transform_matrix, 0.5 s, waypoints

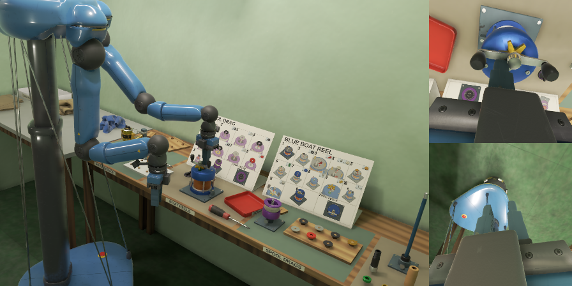R 319 -377 129, 0 0 -100, -35 -94 0, 24. L 557 -114 164, 1 1 -100, -65 76 0, 0. Base. Camera 209 -1619 862, 23 90 -36, 97 -21 8
right matrix: 0.935 -0.354 -0.004 0.319 -0.354 -0.935 0.000 -0.377 -0.004 0.001 -1.000 0.129; gripper: 0.024
left matrix: -0.759 -0.651 0.007 0.557 -0.651 0.759 0.007 -0.114 -0.010 0.001 -1.000 0.164; gripper: 0.000
base: 0.000 0.000 0.000

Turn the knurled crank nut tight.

right matrix: 0.935 -0.354 -0.003 0.317 -0.354 -0.935 0.000 -0.378 -0.003 0.001 -1.000 0.130
left matrix: -0.759 -0.651 -0.002 0.518 -0.651 0.759 0.007 -0.125 -0.003 0.006 -1.000 0.164
base: 0.000 0.000 -0.002
